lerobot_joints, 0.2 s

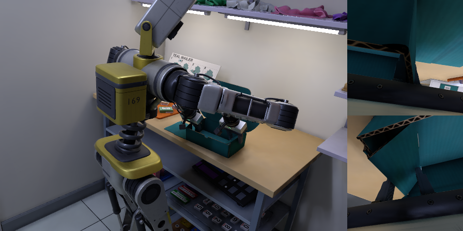R joints 76 39 -103 114 -140 66 -101, 463 -112 61, 50 9 -86, -17 99 0, 42. L joints 73 31 -112 115 -155 79 -71, 435 106 29, 60 7 -79, -12 99 0, 2. Torso joints 452. Base. Camera -516 -812 660, 59 70 -40, 78 -62 8
{"right_j1.pos": 76.4, "right_j2.pos": 39.4, "right_j3.pos": -103.4, "right_j4.pos": 113.6, "right_j5.pos": -139.9, "right_j6.pos": 65.7, "right_j7.pos": -100.8, "right_grip.pos": 38, "left_j1.pos": 73.0, "left_j2.pos": 30.9, "left_j3.pos": -111.8, "left_j4.pos": 115.1, "left_j5.pos": -155.4, "left_j6.pos": 79.5, "left_j7.pos": -70.9, "left_grip.pos": 2, "t1.pos": 452.3, "forward.pos": 0.0, "left.pos": 0.0, "turn_left.pos": 0.0}

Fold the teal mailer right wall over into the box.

{"right_j1.pos": 75.4, "right_j2.pos": 39.2, "right_j3.pos": -105.5, "right_j4.pos": 111.1, "right_j5.pos": -140.9, "right_j6.pos": 62.7, "right_j7.pos": -100.6, "right_grip.pos": 32, "left_j1.pos": 72.8, "left_j2.pos": 30.6, "left_j3.pos": -112.1, "left_j4.pos": 114.7, "left_j5.pos": -156.0, "left_j6.pos": 79.4, "left_j7.pos": -70.6, "left_grip.pos": 0, "t1.pos": 452.8, "forward.pos": 0.1, "left.pos": 0.0, "turn_left.pos": 0.0}
